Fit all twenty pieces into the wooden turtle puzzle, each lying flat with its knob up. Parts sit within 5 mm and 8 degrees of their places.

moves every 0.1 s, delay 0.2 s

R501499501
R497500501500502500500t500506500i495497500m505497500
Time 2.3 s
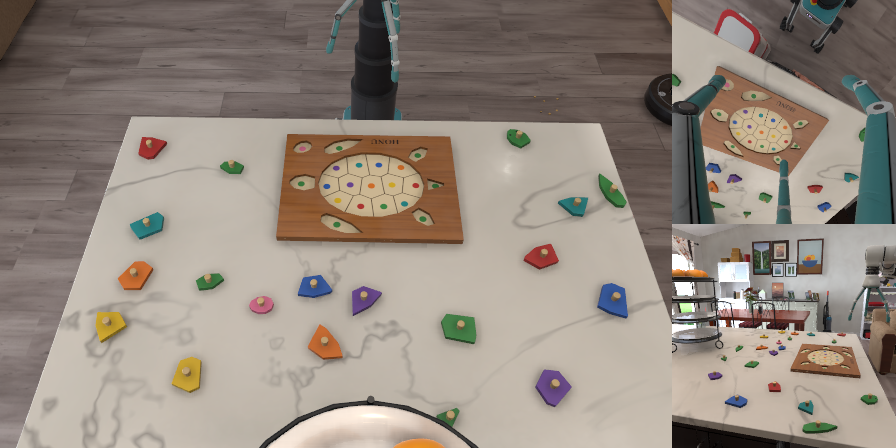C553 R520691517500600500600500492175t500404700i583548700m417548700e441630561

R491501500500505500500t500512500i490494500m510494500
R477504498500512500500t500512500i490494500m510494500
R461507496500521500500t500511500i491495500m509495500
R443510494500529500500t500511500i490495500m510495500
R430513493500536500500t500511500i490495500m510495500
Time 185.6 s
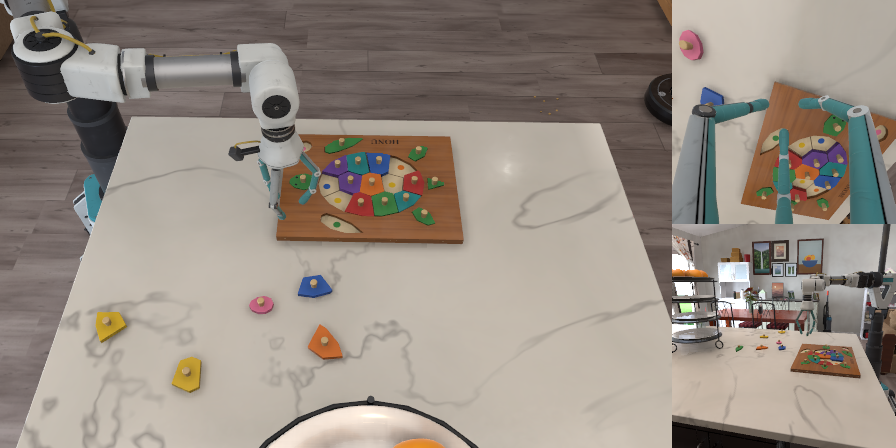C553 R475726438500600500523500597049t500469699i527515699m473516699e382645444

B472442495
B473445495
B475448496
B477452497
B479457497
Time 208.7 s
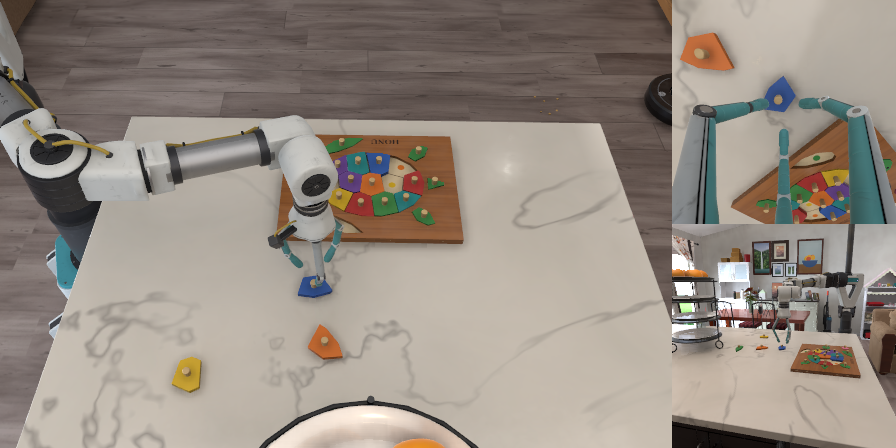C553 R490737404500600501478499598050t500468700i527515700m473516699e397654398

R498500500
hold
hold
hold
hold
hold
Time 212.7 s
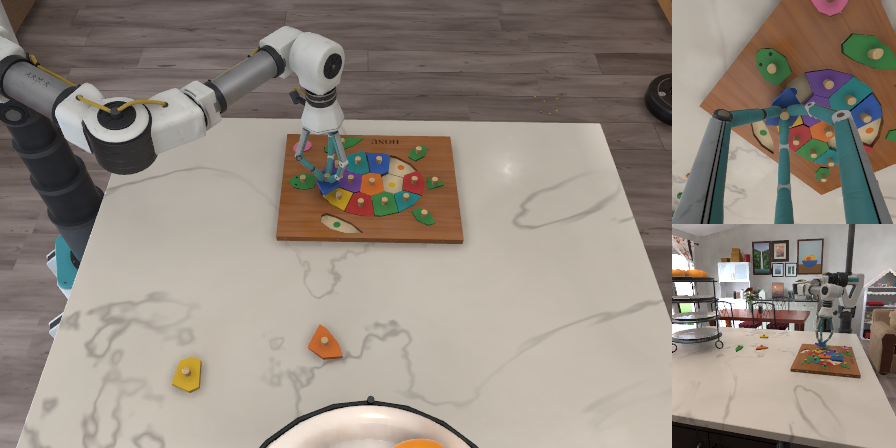C553 R495733465503600491597499523008t500490698i510506699m491506699e415658421

hold
R498500501500501500500t500509497i487492495m512493495
Rm512494495
Rt500508497i489493496m511495496
Rm510495496
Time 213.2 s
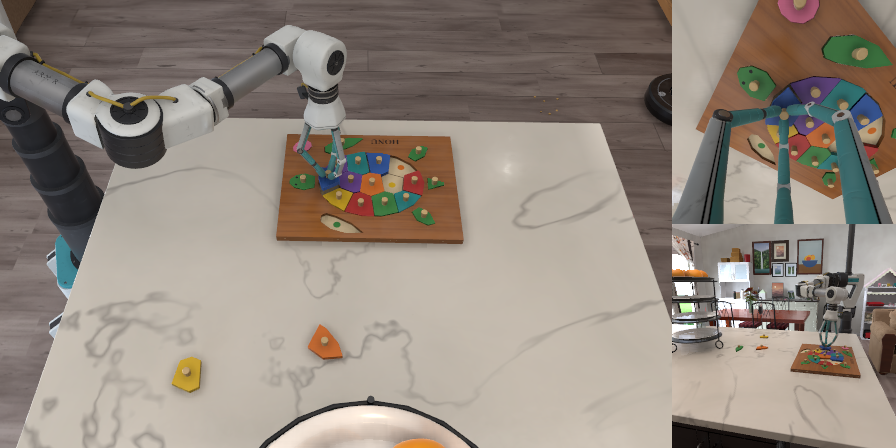C553 R496736469503599490599498511009t500490699i510505699m491505699e416660425

Ri489493496
Rt500507498m509494496
R498500500500501498500i489494496
R498503500501503497500
R497505500501504497500t500507498i490494496m509495497
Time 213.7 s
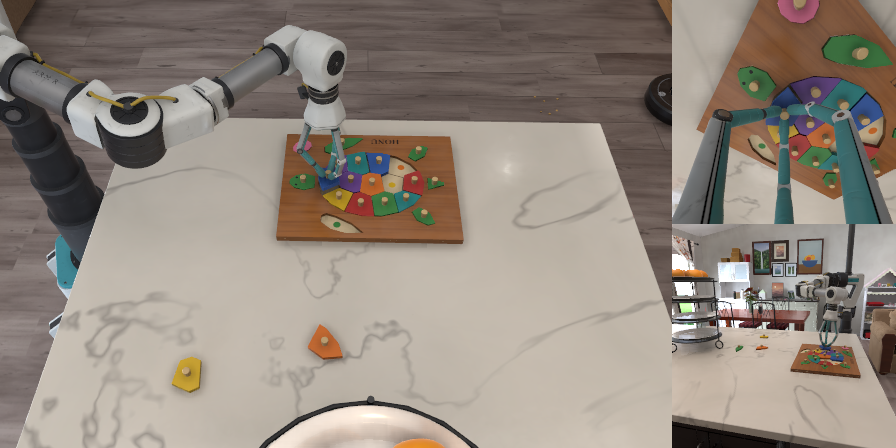C553 R495737469503599490599499511009t500490699i510506699m491506699e416660425

R498505500t500506498m508495497
R498504501i491494496
R498503503
R497501504m508496497
R498501504502500500500
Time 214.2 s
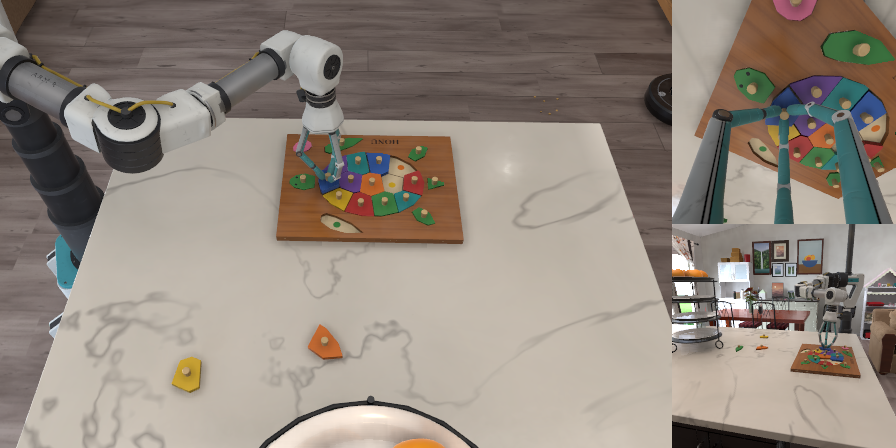C553 R495739469505599491600496507009t500489699i510506699m490505699e415661424

R498501502504500501500
R499502499506500501500
R499502498507500501500
R499503497506500501500
R499503497505500501500m509495497
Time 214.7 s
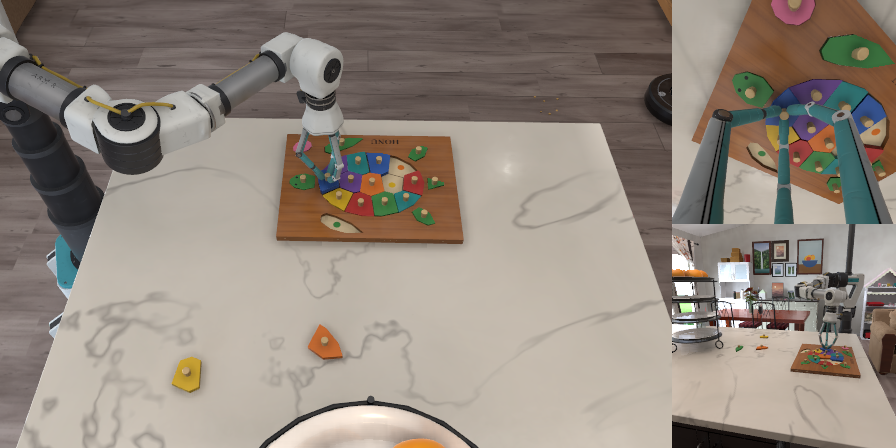C553 R495740470504600494600496507009t500489699i510505699m490506699e415662423

R500502498504500501500
hold
R499499500501500500500
hold
R498499501
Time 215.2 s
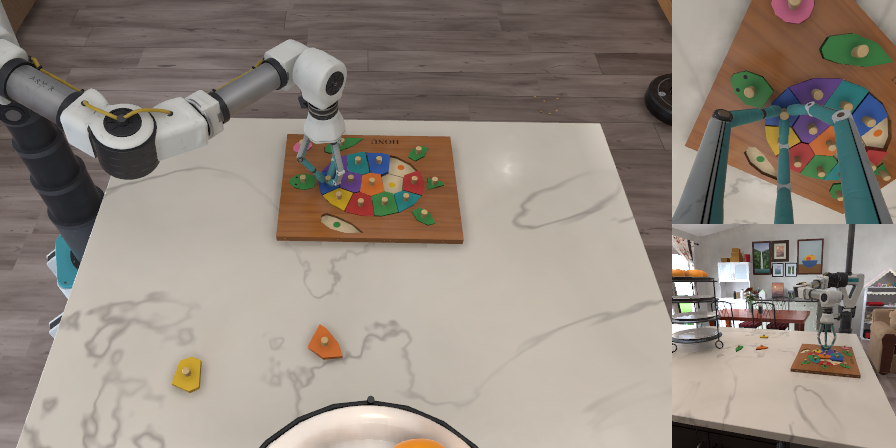C553 R495741469503600501600497507009t500489699i510505699m490505699e414663421

Ri492495497m508495497
Rt500503499i496498499m503498499
R498498501t500499500i501500500m499500500
Ri501500500m499501500
Rt500498500i502501500m499501500
Rt500498500m498501500
R499497500t500496500i503502500m497502500
R499492500t500490500i508505500m492505500
R499485500t500486500i512507500m488507500
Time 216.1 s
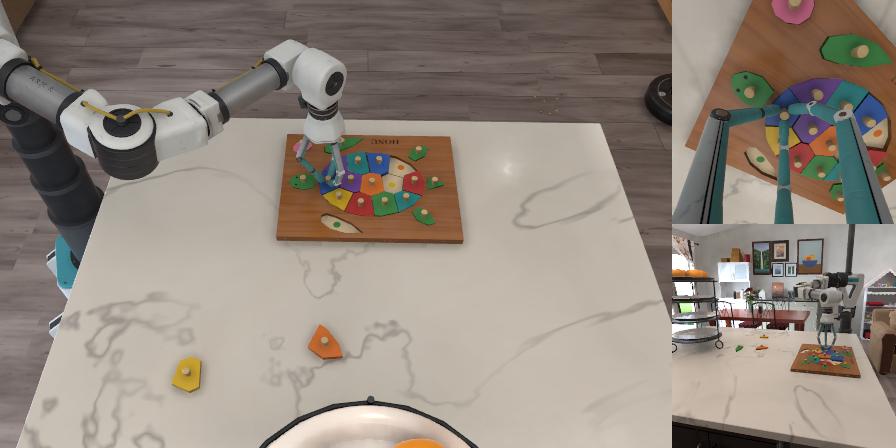C553 R495741469503600501600497507015t500487699i513507700m488507699e414663421

R497482499t500486500i512507500m487507500
R495483496t500491500
R489484485500501500500
R483483472500502500500e486488474
R474485455500504500500
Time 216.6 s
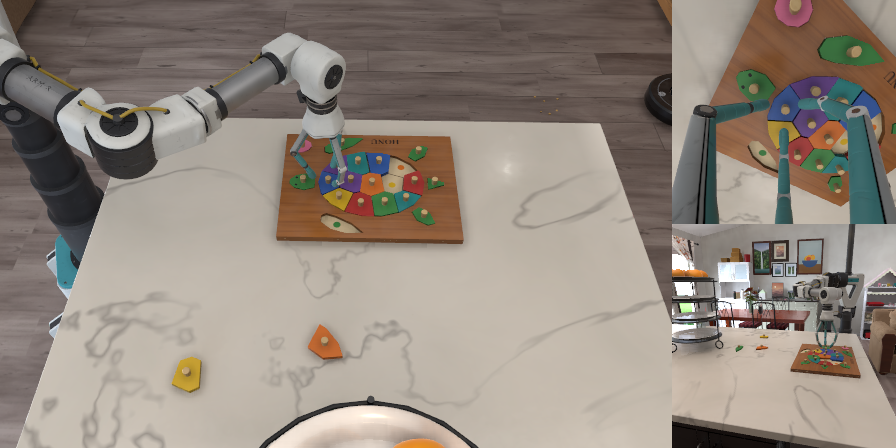C553 R495737468503600501600497507049t500469699i527515700m473515699e413661420

R465488441500505501500
R459493431500505501500
R457496426500505501500
R456497425500505501500
R456497425500505501500
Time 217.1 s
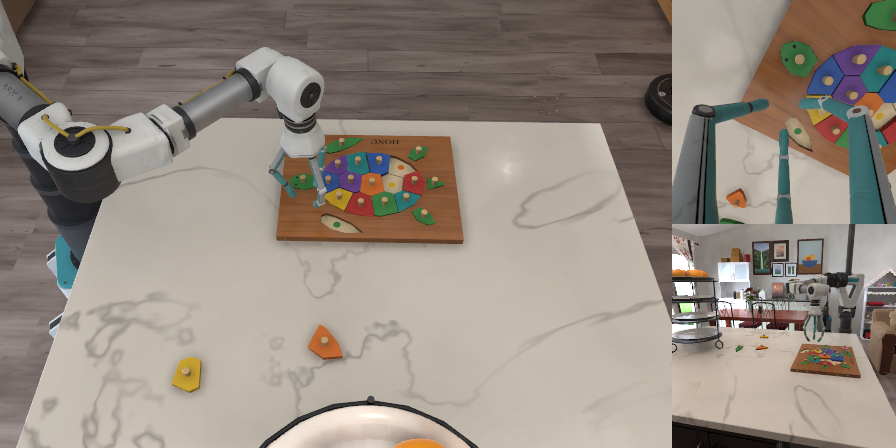C553 R484732448503600501600497501050t500468699i527515700m473516699e403657404

R456497425500505501500
R455498424499505501500
R455498424499506501500
R455498425499506501500
R456498425500506501500
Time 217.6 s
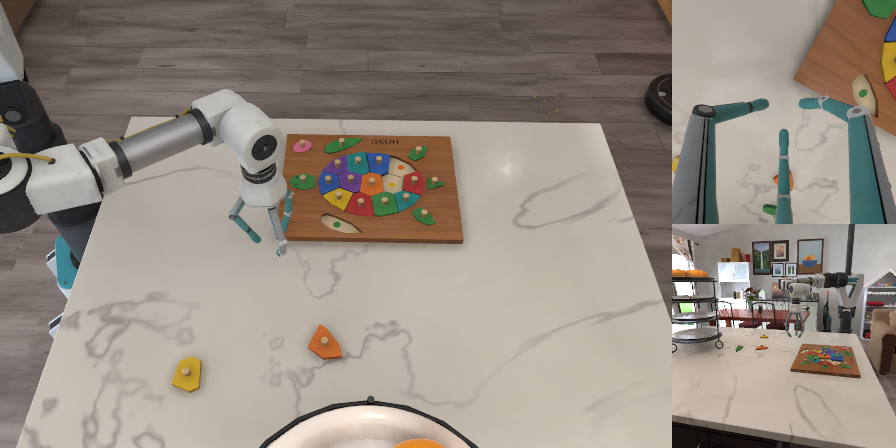C553 R467732417502600500600498494050t500468699i527515700m473516699e381650385

R456498425500505501500
R456498424500505501500
R456498424500505501500e458484488
R456500425500506501500
R457503427500506501500
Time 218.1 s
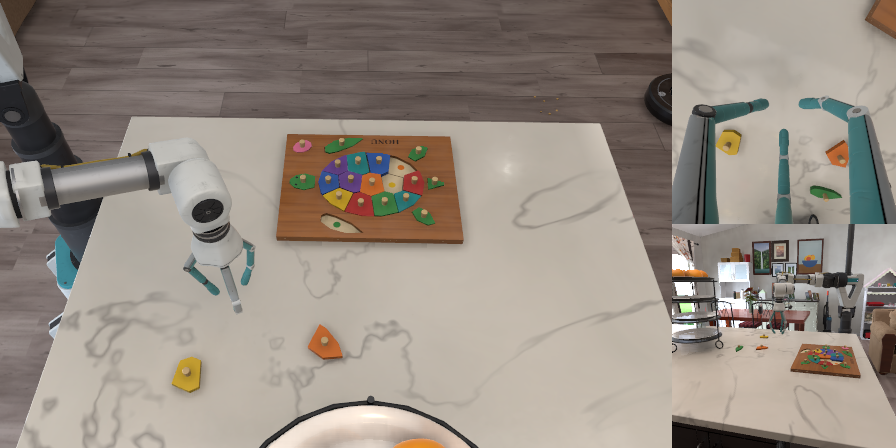C553 R452732389501600500599499487050t500468699i527515700m473516699e361641376

R461509436499505501500
R468513447499504500500
R478513464
R486512478
R493507490
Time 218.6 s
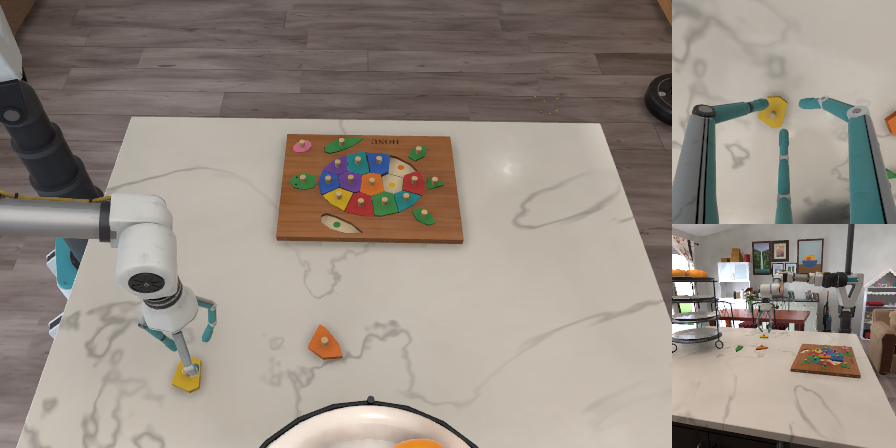C553 R435735359500600500598500480050t500468699i527515700m473516699e347636373

R496504497
hold
hold
hold
R499505501t500503500i496498500m503498500
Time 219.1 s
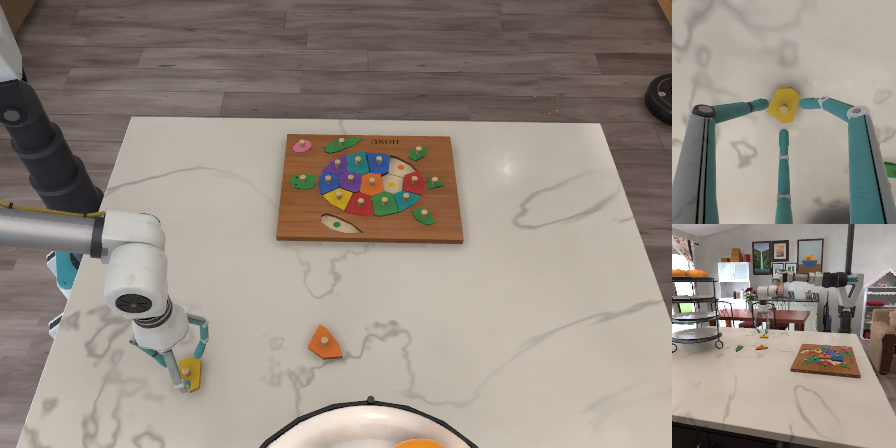C553 R433738355500600500598500479050t500468699i527515700m473516699e346635373

R499511501500500501500t500509500i491495500m508496500
R499514502t500512500i489494500m510494500
R500513502t500512500i489494500m510494500
R499508501t500512500i490494500m510494500
R499504501t500505500i495497500m508495500
Rt500505500i496498500m504498500
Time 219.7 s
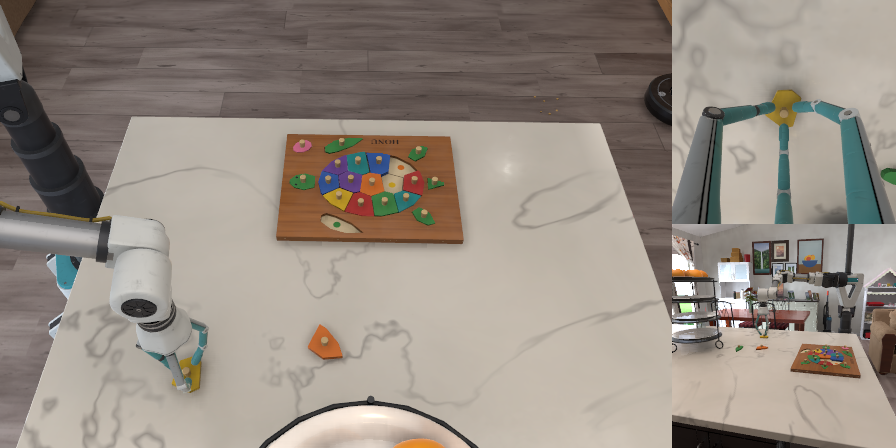C553 R433742355499600500598501479026t500481699i516509700m482510699e348636373

Rt500504499i494497498m505497498
Rt500513495i483490493m515492493
R499495501t500515494i480488491m519489492
R499479501t500513495i483490492m516491493
R499461501i483489492
